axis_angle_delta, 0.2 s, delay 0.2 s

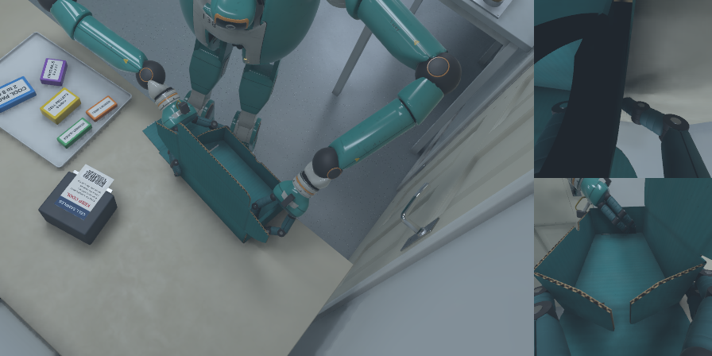R 452 78 884, 45 83 -34, 88 -47 3, 126, tips 0 -88 137, 12 85 139, -12 84 141. L 578 274 877, 60 -36 -71, 44 90 -9, 5, tips 0 6 140, 12 -16 145, -12 -17 147. Base. Camera 992 248 1963, -45 0 -89, -34 93 17

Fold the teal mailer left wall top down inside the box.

right position: 0.1 0.1 0.0; rotation: 0.25 0.28 -0.93 0.2; thumb: 0.0 0.9 0.5; index: 0.0 -0.5 0.3; middle: 0.0 -0.8 0.4
left position: 0.1 -0.2 -0.2; rotation: 0.01 0.00 1.00 0.5; gripper: 0.0; thumb: 0.0 -1.5 -0.7; index: 0.0 1.5 -0.6; middle: 0.0 1.7 -0.7
